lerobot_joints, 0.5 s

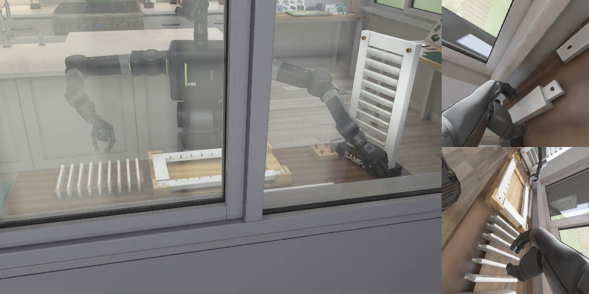R joints 71 86 -73 104 118 -51 -86, 448 -381 907, 42 -6 -91, 13 99 0, 28, tips 15 25 125, 24 69 126, 6 68 126, -10 40 66, -21 39 59. L joints 66 70 -76 64 38 -40 40, 542 683 829, 2 41 -91, -91 -38 -19, 59, tips 15 -12 124, 24 -85 126, 6 -85 125, -10 -40 66, -21 -39 59. Torso joints 255. Base. Camera 1938 30 1653, -89 3 -45, 3 100 1
{"right_j1.pos": 71.4, "right_j2.pos": 85.8, "right_j3.pos": -73.3, "right_j4.pos": 103.7, "right_j5.pos": 118.0, "right_j6.pos": -51.0, "right_j7.pos": -85.8, "right_grip.pos": 29, "right_thumb_x.pos": 14.8, "right_thumb_y.pos": 25.3, "right_thumb_z.pos": 124.5, "right_index_x.pos": 23.6, "right_index_y.pos": 68.5, "right_index_z.pos": 125.7, "right_middle_x.pos": 6.5, "right_middle_y.pos": 68.4, "right_middle_z.pos": 125.8, "right_ring_x.pos": -9.8, "right_ring_y.pos": 40.0, "right_ring_z.pos": 65.8, "right_little_x.pos": -21.0, "right_little_y.pos": 38.7, "right_little_z.pos": 59.2, "left_j1.pos": 65.8, "left_j2.pos": 69.7, "left_j3.pos": -75.8, "left_j4.pos": 64.1, "left_j5.pos": 37.6, "left_j6.pos": -40.4, "left_j7.pos": 39.6, "left_grip.pos": 61, "left_thumb_x.pos": 15.2, "left_thumb_y.pos": -11.5, "left_thumb_z.pos": 124.1, "left_index_x.pos": 23.8, "left_index_y.pos": -84.9, "left_index_z.pos": 125.5, "left_middle_x.pos": 6.0, "left_middle_y.pos": -85.4, "left_middle_z.pos": 125.5, "left_ring_x.pos": -9.8, "left_ring_y.pos": -40.1, "left_ring_z.pos": 66.0, "left_little_x.pos": -21.4, "left_little_y.pos": -38.8, "left_little_z.pos": 59.5, "t1.pos": 255.0, "forward.pos": 0.0, "left.pos": 0.0, "turn_left.pos": 0.0}

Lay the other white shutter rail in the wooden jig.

{"right_j1.pos": 71.4, "right_j2.pos": 85.8, "right_j3.pos": -73.3, "right_j4.pos": 103.7, "right_j5.pos": 118.0, "right_j6.pos": -51.0, "right_j7.pos": -85.8, "right_grip.pos": 14, "right_thumb_x.pos": 16.1, "right_thumb_y.pos": 35.9, "right_thumb_z.pos": 121.4, "right_index_x.pos": 23.3, "right_index_y.pos": 61.2, "right_index_z.pos": 123.7, "right_middle_x.pos": 6.5, "right_middle_y.pos": 61.5, "right_middle_z.pos": 123.5, "right_ring_x.pos": -9.8, "right_ring_y.pos": 40.3, "right_ring_z.pos": 64.3, "right_little_x.pos": -21.1, "right_little_y.pos": 38.9, "right_little_z.pos": 57.7, "left_j1.pos": 71.4, "left_j2.pos": 64.1, "left_j3.pos": -75.0, "left_j4.pos": 46.9, "left_j5.pos": 66.7, "left_j6.pos": -40.1, "left_j7.pos": 0.9, "left_grip.pos": 63, "left_thumb_x.pos": 15.2, "left_thumb_y.pos": -9.1, "left_thumb_z.pos": 124.0, "left_index_x.pos": 24.1, "left_index_y.pos": -84.5, "left_index_z.pos": 125.4, "left_middle_x.pos": 6.0, "left_middle_y.pos": -85.2, "left_middle_z.pos": 125.5, "left_ring_x.pos": -9.9, "left_ring_y.pos": -40.2, "left_ring_z.pos": 66.1, "left_little_x.pos": -20.9, "left_little_y.pos": -39.0, "left_little_z.pos": 59.6, "t1.pos": 255.0, "forward.pos": 0.0, "left.pos": 0.0, "turn_left.pos": 0.0}
